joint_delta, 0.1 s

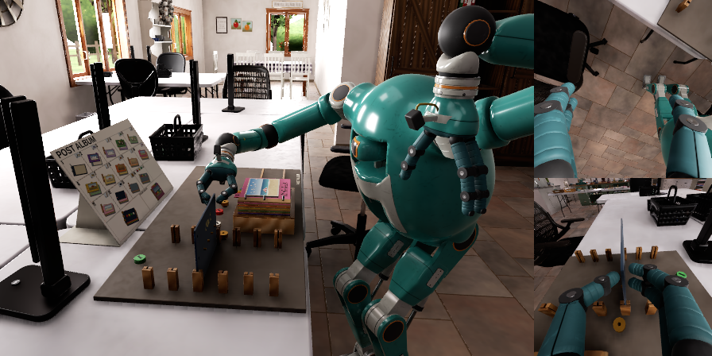R joints 66 50 -37 99 -91 36 -118, 598 -15 886, 38 85 -37, 91 -41 -1, 11, tips 0 -13 144, 12 16 146, -12 15 146. L joints 85 129 -42 120 -55 96 -66, 319 424 1053, 0 0 -100, 0 -100 0, 126, tips 0 75 145, 12 -74 147, -12 -74 147. Torso joints 393. Base. Camera 776 847 1275, -33 -88 -35, -94 35 1

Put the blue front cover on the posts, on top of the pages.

R506490494491491498504506t500496501i500501501m500502501 B500500500
